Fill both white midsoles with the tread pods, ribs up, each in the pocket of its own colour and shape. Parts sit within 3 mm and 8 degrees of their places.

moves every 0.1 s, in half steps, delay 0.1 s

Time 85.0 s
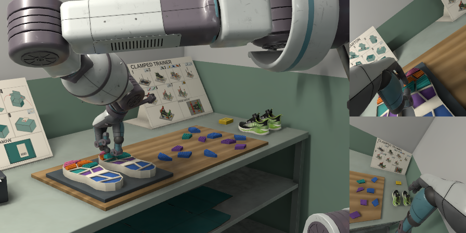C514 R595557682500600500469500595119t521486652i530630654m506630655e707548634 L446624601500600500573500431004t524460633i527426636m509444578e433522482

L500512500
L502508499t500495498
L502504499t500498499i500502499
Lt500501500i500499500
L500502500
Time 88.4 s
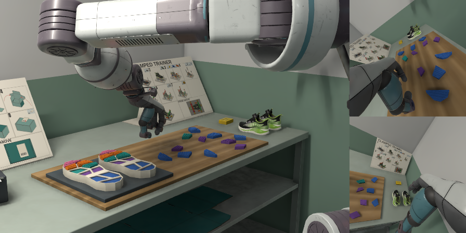C514 R595557682500600500469500595119t521486652i530630654m506630655e707548634 L481623651499600499443499418019t524469633i525414635m509446593e437526535

L559522588502570499500
L563520593500574500500
L564514592500574500500
L560508590500572500500
L557504585500568500500e615522641
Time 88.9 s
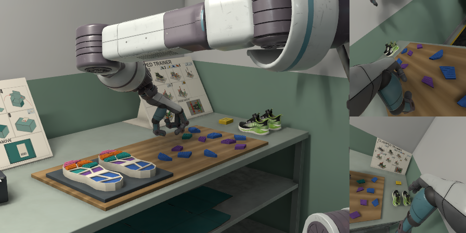C514 R595557682500600500469500595119t521486652i530630654m506630655e707548634 L496628674501600500405500468019t524469633i525414635m509446593e457541569

L552500579501564502500
L544498567501554504500
L537502555501544504500
L525508539501532504500
L514512525500520503500
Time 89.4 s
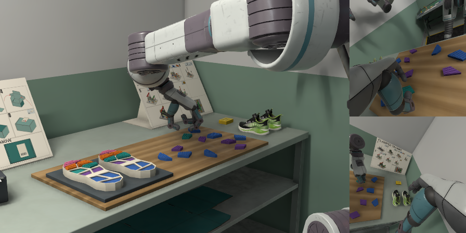C514 R595557682500600500469500595119t521486652i530630654m506630655e707548634 L509628692502600500402502517019t524469633i525414635m509446593e487544597

L502510513500510503500
hold
hold
hold
hold
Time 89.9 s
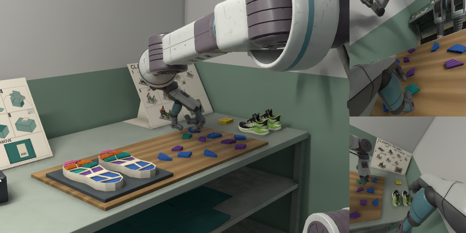C514 R595557682500600500469500595119t521486652i530630654m506630655e707548634 L510630694501600500403501524019t524469633i525414635m509446593e493545600

hold
L499510498
L498522497
L499526498
L500518500t500498500i500502500
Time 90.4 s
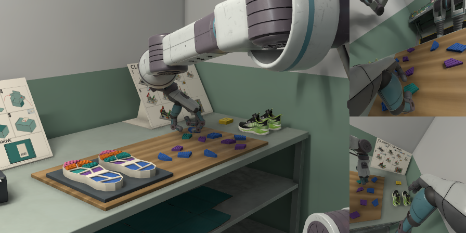C514 R595557682500600500469500595119t521486652i530630654m506630655e707548634 L509633694500600500403500524019t524469633i525414635m509446593e494547600

L500510500t500495500i500505500
L502508499
Li501505500
Lt501500500i500502500
Lt500501499i500502499m500500499
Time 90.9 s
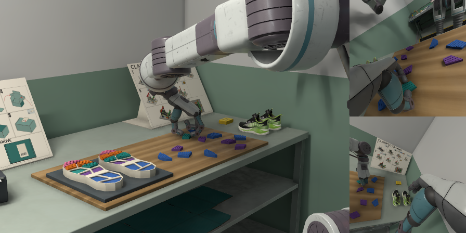C514 R595557682500600500469500595119t521486652i530630654m506630655e707548634 L510635694500600500403500524013t524466633i526419636m509446593e495548601

Lt500498498i500503498m500500497
L498500501t500496498i501505498m500501496
L498490501m500500496
L499478498500498500500t500495498i501506498m500500496
L493466490500494500500m500500496e447474477
L483464478500486500500m500500496e421472459
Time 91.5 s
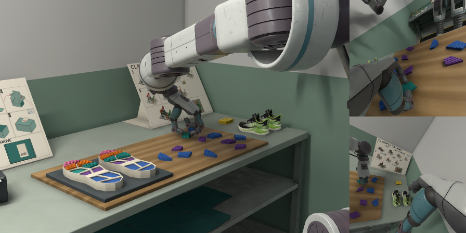C514 R595557682500600500469500595119t521486652i530630654m506630655e707548634 L509632694500600500403500523013t524466633i526419635m509446587e490545599

L469476459500474500500m500500496e395480431
L457490443500462500500e382488407
L446500425499452498500m500500496e372490384
L442500416500446497500e374488370
L436496408500442497500e381480357
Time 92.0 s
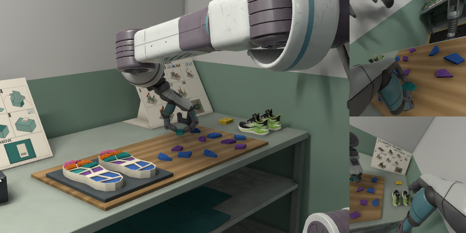C514 R595557682500600500469500595119t521486652i530630654m506630655e707548634 L500628680499600499400499493012t524466633i526419635m509446581e461541575

L432488404500438497500m500499498e392470348
L427480397500432497500e404462340
L425476391502430499500e416454336
L421470389502428499500e430446335
L421474389500428497500e448448341
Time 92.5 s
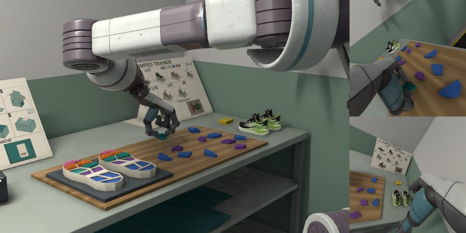C514 R595557682500600500469500595119t521486652i530630654m506630655e707548634 L481624655499600500421499438013t524466633i526419635m509445579e437529534

L424482392500430497500e464454349
L430490398499434498500
L434498402499438498500
L434502407500438500500
L433500408500438500500
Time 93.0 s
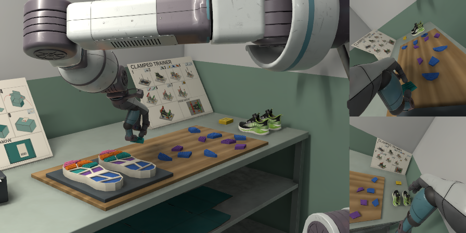C514 R595557682500600500469500595119t521486652i530630654m506630655e707548634 L462621628500600500470500404013t524466633i526419635m509445579e431521499

L432500404500436500500
L428500399498432501500
L426500396498430501500
L423498395498430501500
L426500398498432501500
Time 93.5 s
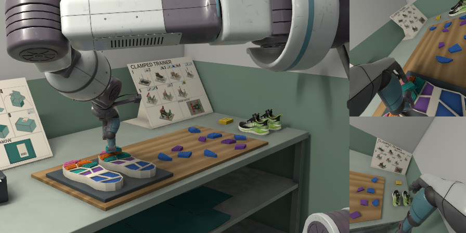C514 R595557682500600500469500595119t521486652i530630654m506630655e707548634 L444620602501600500530500404013t524466633i526419635m509445579e435518471

L430502405498436501500
L440502420498444501500
L450502435498454501500
L465506454498468501500
L477512470498480501500
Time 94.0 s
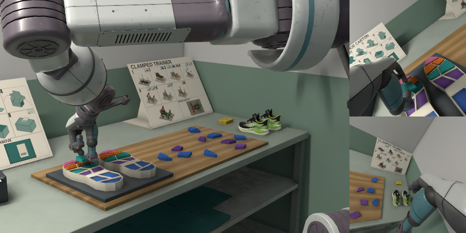C514 R595557682500600500469500595119t521486652i530630654m506630655e707548634 L428620580501600501572500430013t524466633i526419635m509445579e439514458

L488512484498488501500
L495506494
hold
hold
L500508497502500496500
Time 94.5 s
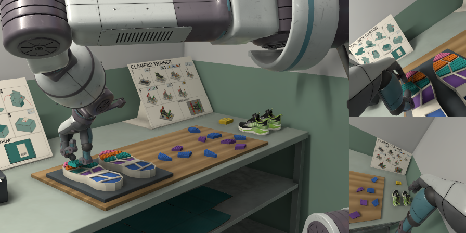C514 R595557682500600500469500595119t521486652i530630654m506630655e707548634 L426622577500600501577500436013t524466633i526419635m509445579e439514457

L502518496505498494500
L502520496
L500516500503500498500
L498510501
L500508500t501496499i501505498m500499500
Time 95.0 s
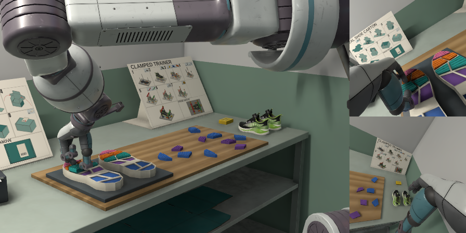C514 R595557682500600500469500595119t521486652i530630654m506630655e707548634 L426626577503600503577499436013t524466633i526419635m509445579e439514458

Lt500499500i500502500m500499500
Lt500501500i500499500m500501500
L500502500m500501500
Lt500501500i500498500
Lt500502500i500498500
